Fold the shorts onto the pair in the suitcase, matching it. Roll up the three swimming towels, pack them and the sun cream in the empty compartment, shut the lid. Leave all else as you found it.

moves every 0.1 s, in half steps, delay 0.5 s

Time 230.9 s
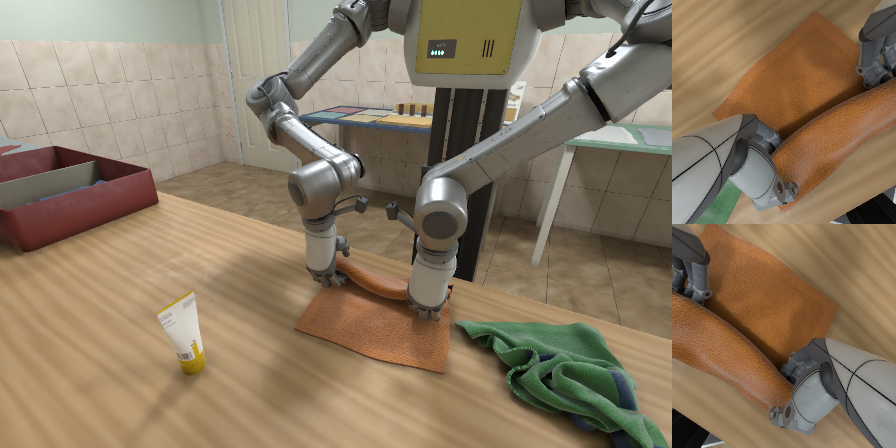C527 R503608413537564567469577444033t515526634i525576635m507575635r488576631e462528474 L546607389537564567531423556032t515472634i525424635m506424635r489424632e602494364

R484492474496500501500 L484492474496500501500
R480488469494500502500 L480488469494500502500e484494503
R481486471493500505500 L481486471493500505500e484490502
R485484476493500505500 L485484476493500505500
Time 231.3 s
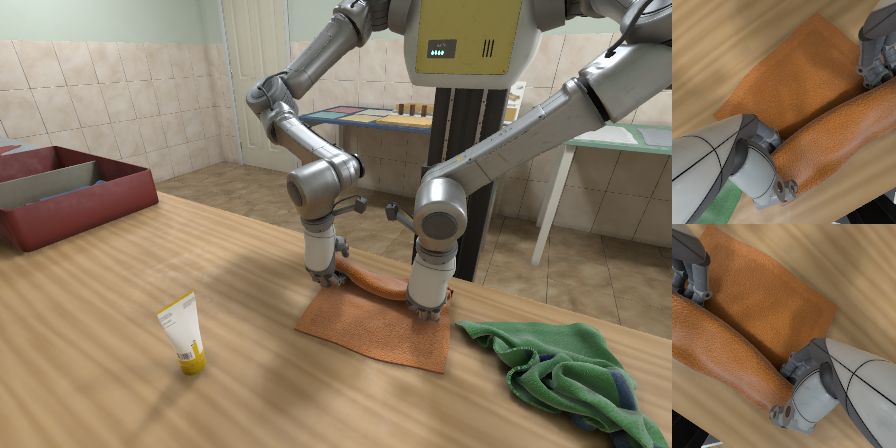C527 R503607412538564567469577444033t515526634i525575635m506575635r488576631e462528473 L545607388537564567531423556031t515472634i525425635m506425635r489425631e602494364

R490486482493500505500 L491486482493500505500
R493488487495500504500 L493488487495500504500
R498492494496500501500 L498492494496500501500
R499496498
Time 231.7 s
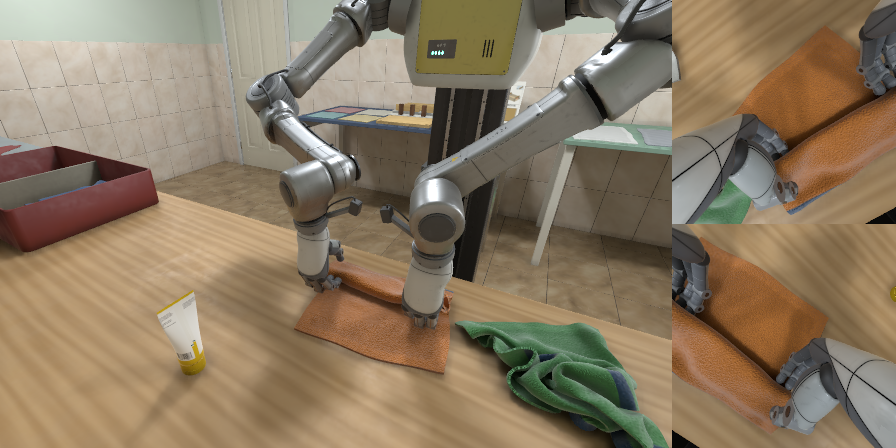C527 R499606406537566565468575442033t515526634i525575635m506575635r488576631e463526470 L542606382536566565532425558032t515473634i525425635m506425635r489424631e599493364

hold
hold
hold
hold
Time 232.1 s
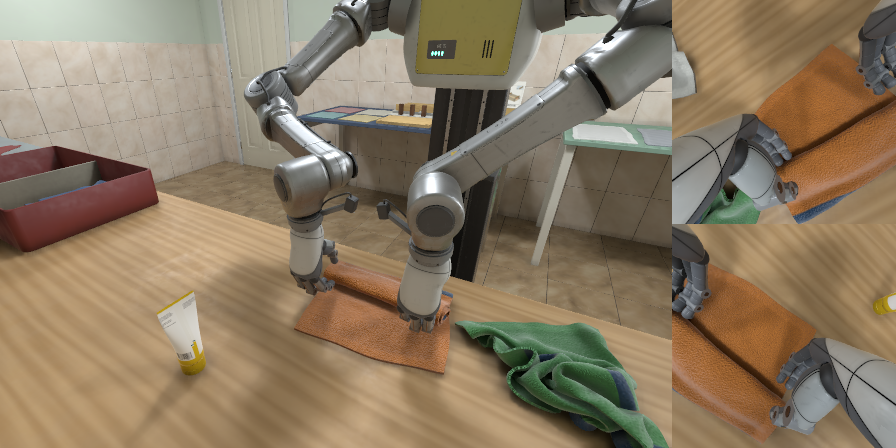C527 R496604401534570562466571439033t515526634i525575635m506575635r488576631e462525468 L539604377534570562534429561032t515473634i525425635m506425635r489424631e599491364

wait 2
L501498504
hold
L501498502
hold
R501496502498500501500t499497500i500503500m500503500r500503500 L503496501t500503500i500497500m500497500r500497500
R503490503495500504500t499493500i500507500m500507500r500507500 L503490501495500504500t499506500i500494500m500494500r500494500
R503482503491500505500t498490500i500510500m500510500r500510500 L503482503489500506500t498509500i500491500m500491500r500491500
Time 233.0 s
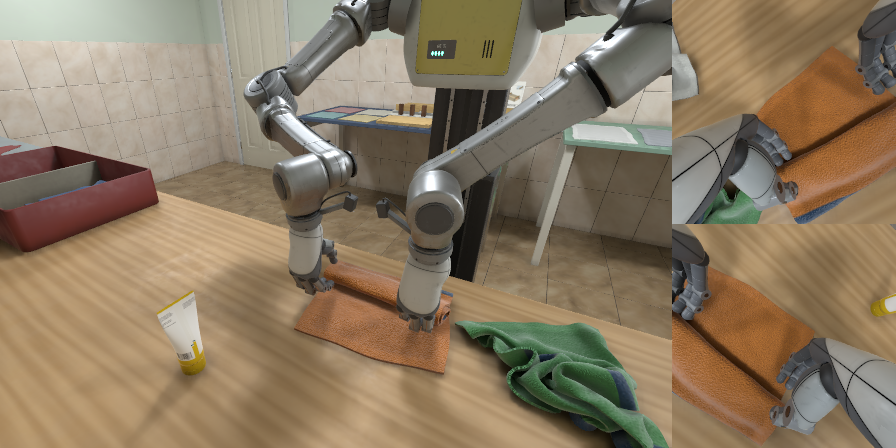C527 R496603400535571562466571438033t515526634i525575635m506575635r488576631e462525468 L539603377534571562534429562032t515473634i525425635m506425635r489424631e599490364

R504474505486500507500t498489500i500511500m500511500r500511500 L504474505486500507500t498511500i500489500m500489500r500490500
R503468508481500511500t498489500i500510500m500511500r500511500 L504468505481500511500t498511500i500489500m500489500r500489500
R505466509477500512500t499493500 L505466509477500512500t499508500i500492500m500492500
R506468511474500516500 L508466510473500514500
R506476511474500516500e484500533 L508476512474500516500
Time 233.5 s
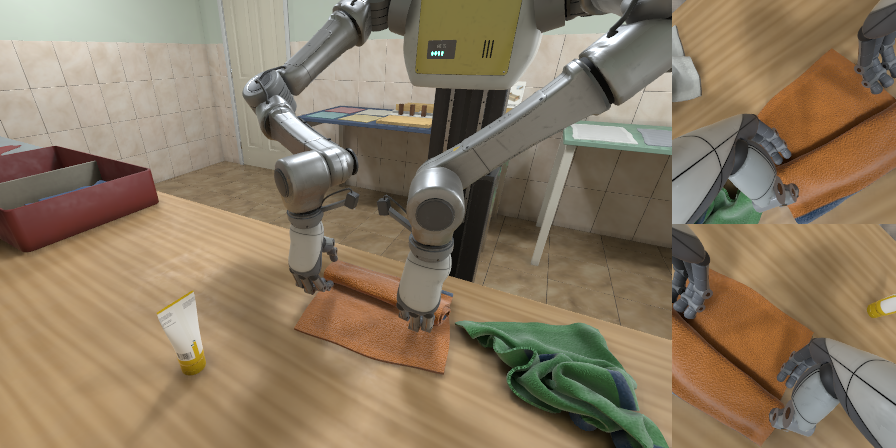C527 R496602400533573560465569436042t514522634i525580635m506580635r488580631e461525469 L538602377533573560535432564040t514477634i525421635m506421635r489420631e599489363

R508486512473500514500e489506534 L509486514474500516500
R509492514471500514500e494514538 L510494516474500516500
R512496517472500516500 L510498518472500516500
R514500523472500516500 L514500523472500516500e520538503
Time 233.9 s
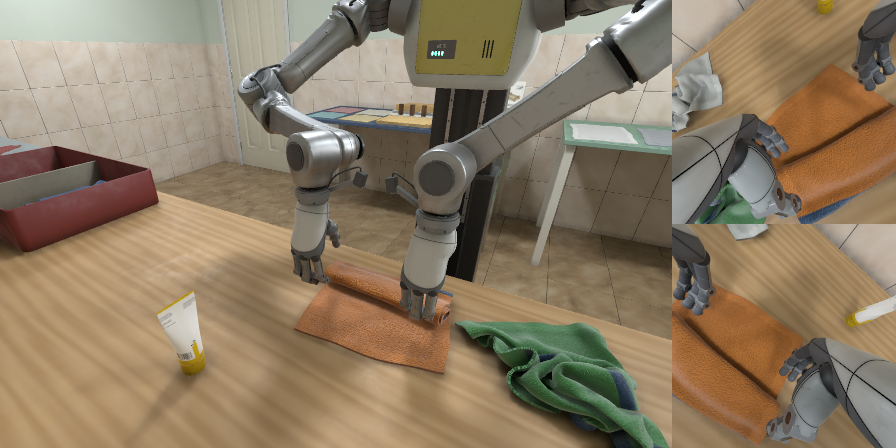C527 R496596401526584547459554426065t512510634i525591635m506592635r488592631e457524476 L539596377527584547541446574064t512489634i525409636m506409635r489408631e604482361

R516500528472500516500 L518500526472500516500e515538505
R518500532474500516500 L519502529472500516500e511540507
R519500529473500514500 L519502529473500514500e508546510
R518502528477500512500 L518502526477500512500e506542511
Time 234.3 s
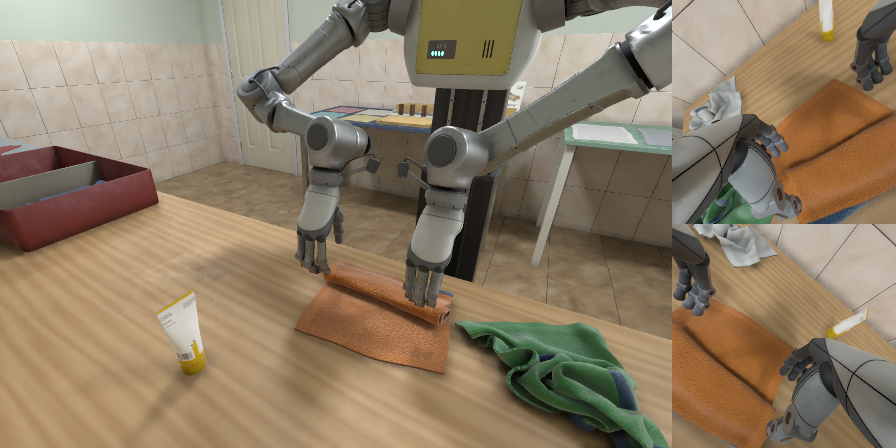C527 R497594402517594530455535418066t512510634i525592635m506592635r488593631e454525485 L540593379517594530545465582066t512490634i525408636m506408635r489408631e610484359

R515502524482500510500 L515502524481500511500
R511504519486500509500 L513504519486500507500
R507502513489500506500 L510502511491500503500
R505500507 L506500506
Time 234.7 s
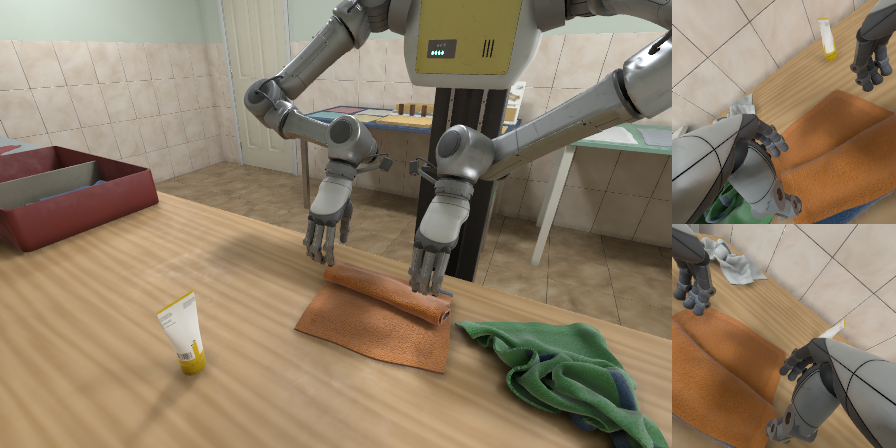C527 R500593407504600507452508413066t512510634i525592635m506592635r488593631e455531495 L543593384503600507549493587066t512490634i525408636m506408635r489408631e614492360

hold
hold
hold
R499498492t500498500i499502500m500501500r500501500 L499500492t500502500i500498500m500498500r500498500
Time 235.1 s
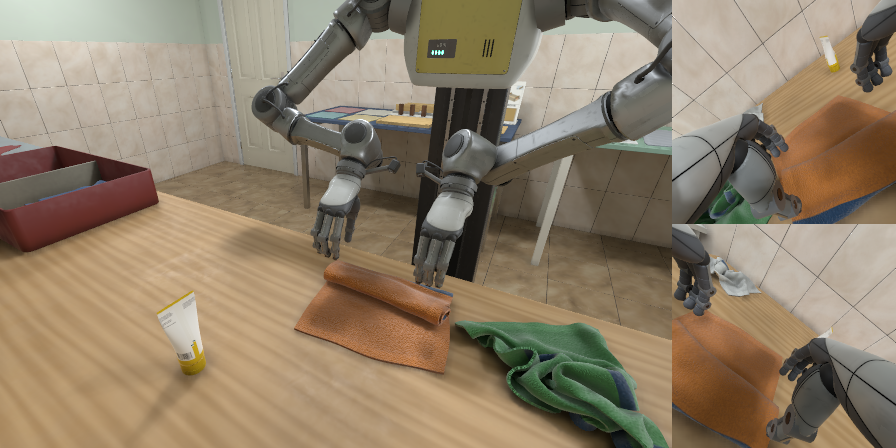C527 R502594411496600493452492413066t512510634i525592635m506592635r488593631e458536503 L545593388496600494548508587066t512490634i525408636m506408635r489408631e615500362

R495498480t500497500i499503500m500502500r500502500 L496500482500498500500t500503500i500497500m500497500r500497500
R492500471502500499500 L494498472e500484494
R489500462502498499500i500501500 L491498463502498499500
R486498450502498499500e498486458 L488500453
R485500446502498499500e499484454 L487500452502498499500
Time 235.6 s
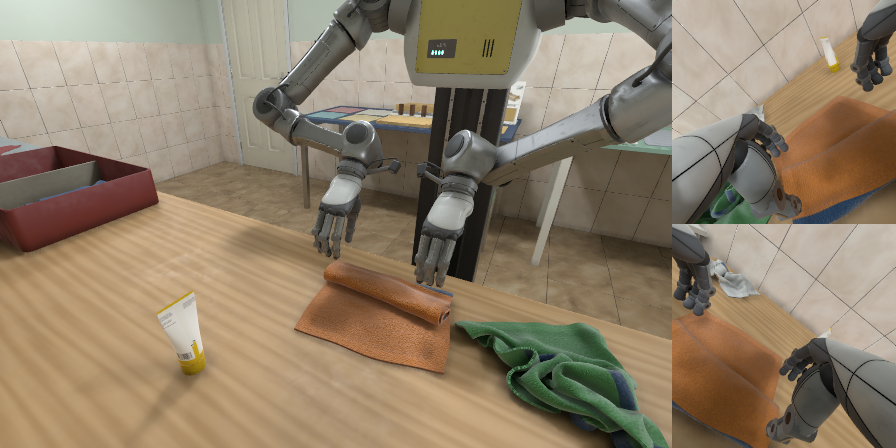C527 R503594412496600492452491413066t512510634i525592635m506592635r488593631e458536504 L545594388496600493548508587066t512490634i525408636m506408635r489408631e615501363

R485500446502498499500 L487500452502498499500
R486500450502498499500 L488502453502498499500
R488502453501496497500 L489504457502498499500e499486496
R487504458 L490504461502496499500
